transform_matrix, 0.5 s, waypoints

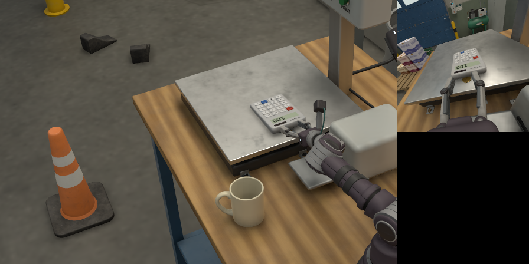R 309 -378 114, 68 -66 -31, -70 -72 -1, 38. Camera -69 823 1108, 38 -69 -62, -91 -40 -11
matrix: 0.219 -0.696 0.684 0.309 -0.222 -0.718 -0.660 -0.378 0.950 -0.007 -0.312 0.114; gripper: 0.038

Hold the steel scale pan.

matrix: 0.219 -0.696 0.684 0.311 -0.213 -0.718 -0.663 -0.380 0.952 -0.001 -0.306 0.110
